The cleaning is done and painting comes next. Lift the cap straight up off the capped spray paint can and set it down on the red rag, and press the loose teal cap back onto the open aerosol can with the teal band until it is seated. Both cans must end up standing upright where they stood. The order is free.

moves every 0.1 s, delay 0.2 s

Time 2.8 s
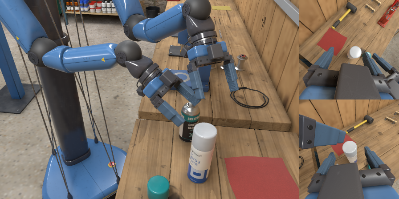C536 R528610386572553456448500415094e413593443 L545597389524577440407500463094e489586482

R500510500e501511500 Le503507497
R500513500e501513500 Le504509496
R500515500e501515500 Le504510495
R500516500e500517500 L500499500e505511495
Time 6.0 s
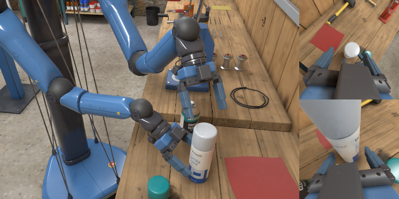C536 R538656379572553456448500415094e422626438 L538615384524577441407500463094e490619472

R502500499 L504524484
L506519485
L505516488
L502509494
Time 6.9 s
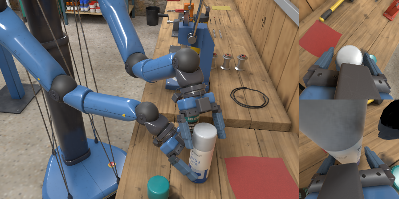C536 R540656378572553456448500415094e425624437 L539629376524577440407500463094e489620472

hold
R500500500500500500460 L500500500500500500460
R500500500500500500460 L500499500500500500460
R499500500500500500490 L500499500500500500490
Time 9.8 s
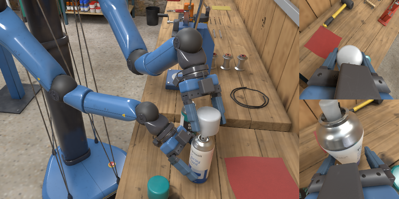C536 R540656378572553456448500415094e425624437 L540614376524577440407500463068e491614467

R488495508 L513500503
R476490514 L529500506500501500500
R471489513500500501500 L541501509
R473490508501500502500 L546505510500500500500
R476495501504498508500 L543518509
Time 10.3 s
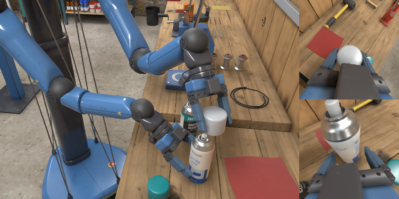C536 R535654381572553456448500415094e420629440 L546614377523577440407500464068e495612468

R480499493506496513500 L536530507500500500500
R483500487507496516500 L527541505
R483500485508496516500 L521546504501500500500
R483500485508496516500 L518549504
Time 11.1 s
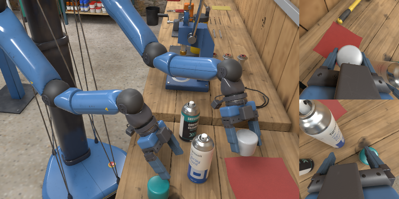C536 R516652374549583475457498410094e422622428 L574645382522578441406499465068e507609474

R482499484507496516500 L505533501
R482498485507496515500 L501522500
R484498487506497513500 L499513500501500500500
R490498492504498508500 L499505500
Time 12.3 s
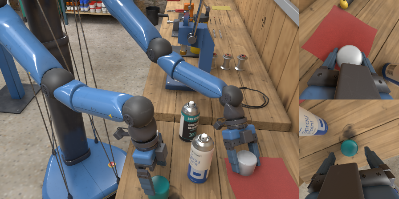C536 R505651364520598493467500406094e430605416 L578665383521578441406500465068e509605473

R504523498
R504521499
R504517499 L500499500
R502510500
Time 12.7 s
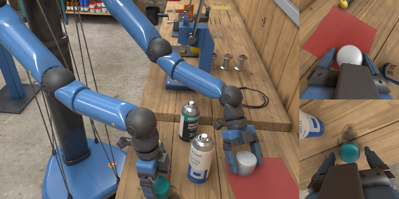C536 R507661363520598493467500406094e431604416 L578665383521578441406500465092e509605473

hold
hold
R500499500500500500460
R500499500500500500460
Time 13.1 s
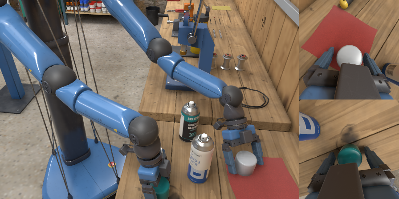C536 R508666363520598493467500406094e432602415 L578665383521578441406500465094e509605473

R500499500500500500460
R499500500500500500460
R500500500500500500460
R500500500500500500490
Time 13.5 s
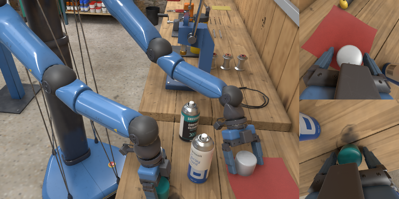C536 R508666363520598493467500406077e432602415 L578665383521578441406500465094e509605473

R500500501500500500490
R499500501500500500490
R500500500500500500490
R500500500
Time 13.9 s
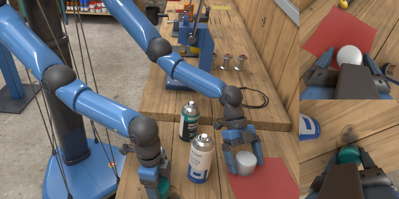C536 R508666363520598493467500406065e432602415 L578665383521578441406500465094e509605473

hold
hold
hold
L499487504
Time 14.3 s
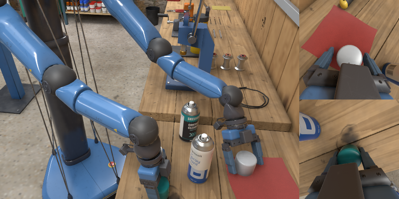C536 R508666363520598493467500406065e432602415 L578665383521578441406500465094e509605473

L497472508
L496460510499499499500
L495452509498498499500
L496448506498498499500
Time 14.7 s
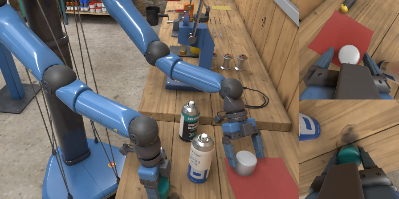C536 R508666363520598493467500406065e432602415 L577657385522578441406500465094e508609476

L496447504498497499500
L494448505497497499500
R500498500 L491450509497497499500
R500487502 L484456516497496498500
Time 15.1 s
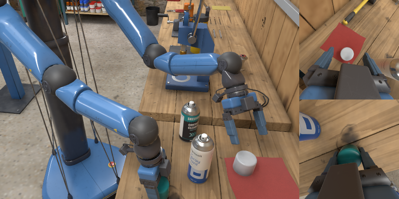C536 R508666363520598493467500406065e432602415 L574631389526575439408500461094e505613478

R501474507 L476464523497496498500
R501465518 L469475530497497499500
R502461527 L465485534497497499500
R502461532 L464494536497497498500
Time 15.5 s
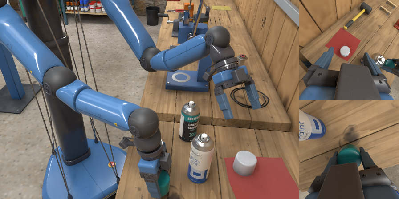C536 R508656367520598493467500406065e432605418 L565615398532571437411501455094e501620481

R503462534 L464499537498497498500
R504464534 L463501536498497499500
R506464534 L463501535498497499500
R509466536 L463503535497497499500
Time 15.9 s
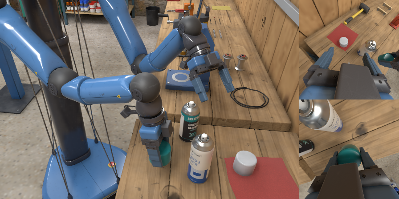C536 R510640381520598493467500406065e433609424 L549613414537567436413501451094e490632491

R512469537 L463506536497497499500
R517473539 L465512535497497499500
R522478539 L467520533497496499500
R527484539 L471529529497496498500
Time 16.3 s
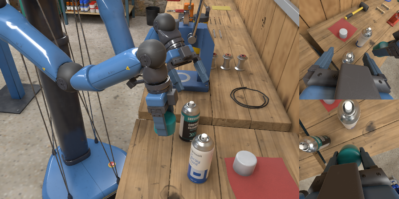C536 R515626398520598493467500406065e439606431 L533616430542564435416501446094e476642504

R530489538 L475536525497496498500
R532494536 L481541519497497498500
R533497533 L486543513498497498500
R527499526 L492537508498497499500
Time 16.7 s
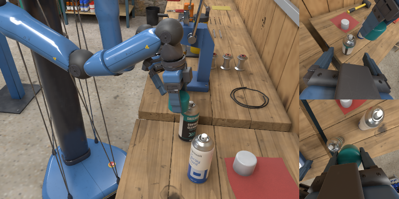C536 R526621412519598493467500406065e445600437 L523628440547560435419500442094e461647521

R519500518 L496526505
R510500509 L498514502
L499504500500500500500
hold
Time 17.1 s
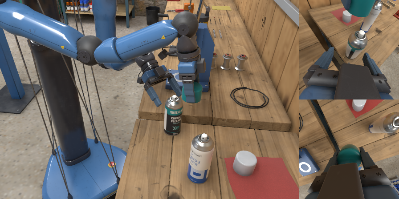C536 R537621423519598493467500406065e452590444 L520643444550557435420500439094e447647538

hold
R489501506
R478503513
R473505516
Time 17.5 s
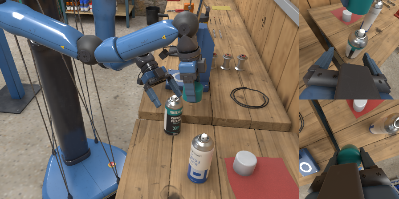C536 R535621424520598493467501406065e451593444 L520643444550557435420500439094e447647538

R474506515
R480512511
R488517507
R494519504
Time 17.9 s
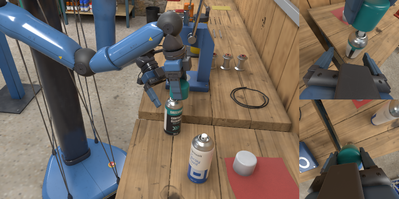C536 R525624430520598493467500406065e444606448 L519643444550557435420500439094e447647538

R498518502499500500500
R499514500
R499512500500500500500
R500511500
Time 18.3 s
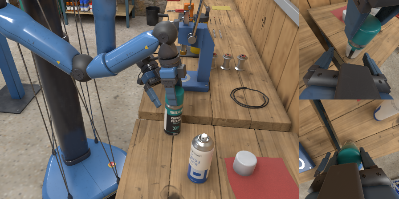C536 R523631431520598493467500406065e442610449 L520643444550557435420500439094e447647538

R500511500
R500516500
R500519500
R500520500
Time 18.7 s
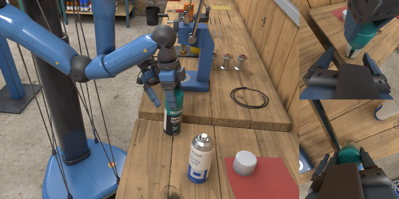C536 R523633431521597492467500406065e441611449 L519642444550557435420500439094e447646538

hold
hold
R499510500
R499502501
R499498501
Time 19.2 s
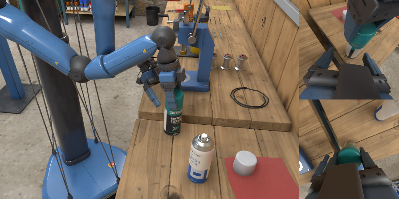C536 R524634431522597492466500406065e441612449 L519642444550557435420500439094e447646538

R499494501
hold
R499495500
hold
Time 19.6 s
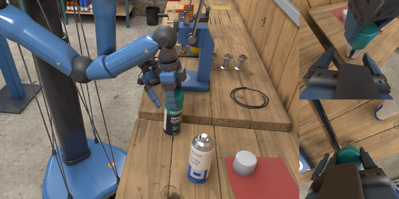C536 R524633431520598493467500406065e441611449 L520643444550558435420500439094e447647538

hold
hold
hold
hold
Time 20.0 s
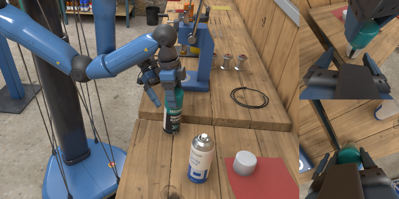C536 R523633431520598493467500406065e441611449 L519643444550557435420500439094e447647538

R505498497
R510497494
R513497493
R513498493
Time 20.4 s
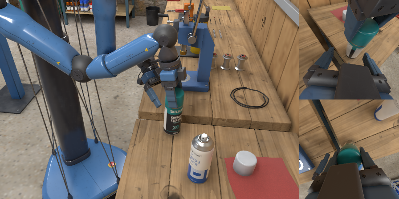C536 R525632430520598493467500406065e443608448 L519643444550557435420500439094e447647538

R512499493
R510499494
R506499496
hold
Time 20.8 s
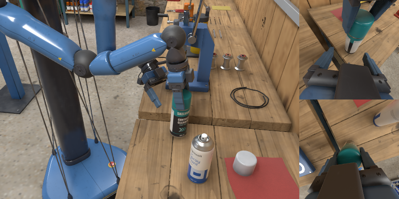C536 R531632427520598493467500406065e446603446 L520643444550557435420500439094e447647538

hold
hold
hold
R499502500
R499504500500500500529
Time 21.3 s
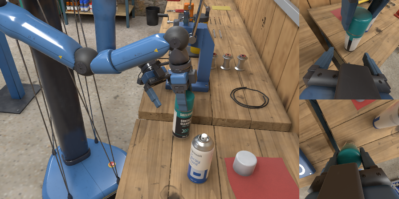C536 R532632426520598493467500406065e446602446 L520643444550557435420500439094e447647538

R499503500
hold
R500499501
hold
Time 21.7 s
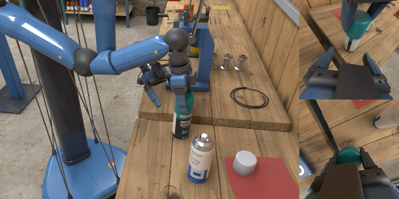C536 R532634426520598493467500406065e446603446 L520643444550557435420500439094e447647538

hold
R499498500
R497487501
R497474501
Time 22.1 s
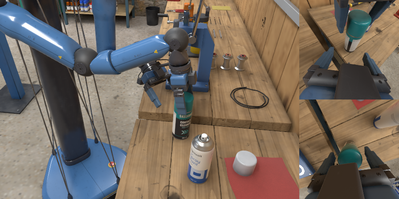C536 R532634426520598493467500406094e446603446 L519643444550557435420500439094e447647538

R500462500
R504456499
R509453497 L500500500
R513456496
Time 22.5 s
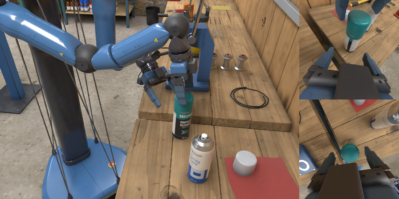C536 R531621426520598493467500406094e448599446 L519643444550557435420500439094e447647538

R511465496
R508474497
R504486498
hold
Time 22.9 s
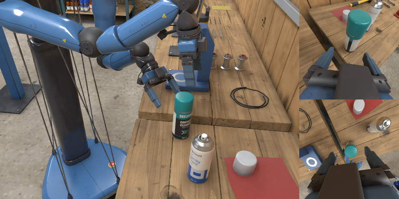C536 R536603424520598493467500406094e455581444 L520643444550557435420500439094e447647538

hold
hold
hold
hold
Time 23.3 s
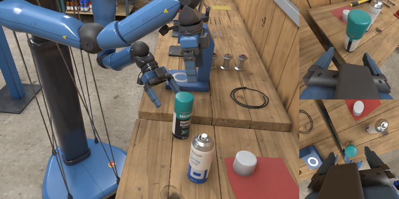C536 R537601424520598493467500406094e455580444 L519643444550557435420500439094e447647538

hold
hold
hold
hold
